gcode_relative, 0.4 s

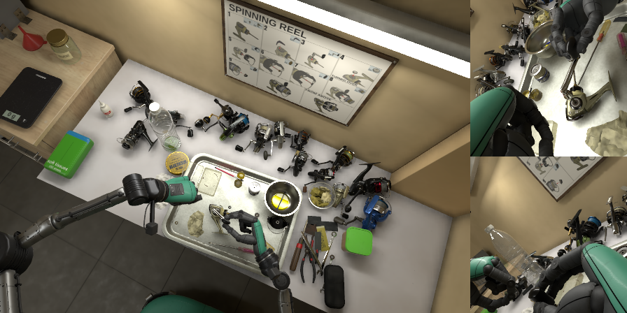R 531 -9 113, -2 100 -8, 99 3 15, 7, tips 17 36 123, 25 59 125, 8 57 124, -10 43 56, -22 42 51. L 548 128 105, 0 0 -100, -57 82 0, 0, tips 16 -41 104, 19 -50 106, 7 -44 64, -10 -43 57, -22 -41 52. Base. Camera 399 -78 1039, 34 12 -93, 35 -94 0

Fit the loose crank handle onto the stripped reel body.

T1 G91 G1 X-2.1 Y1.2 Z-0.8 A-0.4 B-1.7 C-0.5 S0.0
T2 M100 (thumb) -0.4 10.1 5.2
T2 M100 (index) -0.7 -9.1 5.4
T2 M100 (middle) 0.1 -0.3 0.6
T2 M100 (ring) 0.1 0.9 1.1
T2 M100 (little) 0.4 0.1 0.6
